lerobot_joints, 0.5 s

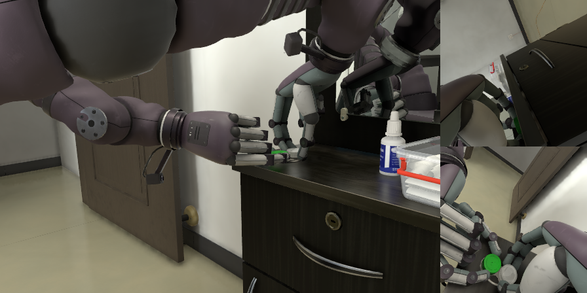R joints 49 63 82 54 -52 80 -56, 697 -426 638, -1 3 -100, 53 85 2, 21, tips 16 24 140, 24 59 140, 7 61 140, -9 36 57, -23 36 52. L joints -24 73 26 79 -44 -24 -89, 666 -403 635, 82 -54 -21, 55 84 -1, 12, tips 15 -25 138, 15 -65 140, 7 -38 65, -9 -37 58, -23 -36 52. Torso joints 182. Camera 92 -680 789, 81 54 -21, 55 -84 -4
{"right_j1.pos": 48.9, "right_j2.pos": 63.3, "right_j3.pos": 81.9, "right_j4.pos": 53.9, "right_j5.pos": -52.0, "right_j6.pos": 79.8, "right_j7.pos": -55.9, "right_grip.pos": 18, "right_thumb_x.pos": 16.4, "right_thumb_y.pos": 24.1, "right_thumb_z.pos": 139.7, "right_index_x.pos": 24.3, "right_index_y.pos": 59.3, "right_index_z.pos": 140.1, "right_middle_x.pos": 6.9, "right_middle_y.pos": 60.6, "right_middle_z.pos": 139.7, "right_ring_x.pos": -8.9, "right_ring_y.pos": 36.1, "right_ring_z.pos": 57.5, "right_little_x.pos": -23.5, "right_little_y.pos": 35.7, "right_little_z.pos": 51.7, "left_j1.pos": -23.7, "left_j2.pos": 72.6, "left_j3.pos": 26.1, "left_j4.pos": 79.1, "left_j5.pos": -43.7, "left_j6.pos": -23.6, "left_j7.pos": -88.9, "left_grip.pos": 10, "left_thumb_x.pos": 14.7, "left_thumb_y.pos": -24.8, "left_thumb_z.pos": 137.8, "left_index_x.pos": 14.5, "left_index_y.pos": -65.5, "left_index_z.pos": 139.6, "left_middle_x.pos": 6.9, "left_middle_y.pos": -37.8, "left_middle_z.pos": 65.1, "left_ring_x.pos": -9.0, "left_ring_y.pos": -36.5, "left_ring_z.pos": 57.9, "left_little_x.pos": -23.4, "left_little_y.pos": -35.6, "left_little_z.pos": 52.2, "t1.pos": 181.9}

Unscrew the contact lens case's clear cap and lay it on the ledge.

{"right_j1.pos": 48.9, "right_j2.pos": 63.3, "right_j3.pos": 81.8, "right_j4.pos": 54.0, "right_j5.pos": -52.0, "right_j6.pos": 79.7, "right_j7.pos": -55.9, "right_grip.pos": 5, "right_thumb_x.pos": 18.3, "right_thumb_y.pos": 57.9, "right_thumb_z.pos": 127.9, "right_index_x.pos": 20.5, "right_index_y.pos": 41.5, "right_index_z.pos": 132.8, "right_middle_x.pos": 5.8, "right_middle_y.pos": 42.4, "right_middle_z.pos": 130.4, "right_ring_x.pos": -8.8, "right_ring_y.pos": 35.3, "right_ring_z.pos": 58.0, "right_little_x.pos": -23.5, "right_little_y.pos": 35.7, "right_little_z.pos": 51.7, "left_j1.pos": -36.4, "left_j2.pos": 71.4, "left_j3.pos": 14.9, "left_j4.pos": 76.8, "left_j5.pos": -15.0, "left_j6.pos": -29.1, "left_j7.pos": -99.9, "left_grip.pos": 0, "left_thumb_x.pos": 14.6, "left_thumb_y.pos": -32.7, "left_thumb_z.pos": 135.8, "left_index_x.pos": 15.0, "left_index_y.pos": -58.6, "left_index_z.pos": 138.0, "left_middle_x.pos": 7.0, "left_middle_y.pos": -37.9, "left_middle_z.pos": 65.0, "left_ring_x.pos": -9.0, "left_ring_y.pos": -36.6, "left_ring_z.pos": 57.9, "left_little_x.pos": -23.4, "left_little_y.pos": -35.6, "left_little_z.pos": 52.1, "t1.pos": 181.8}
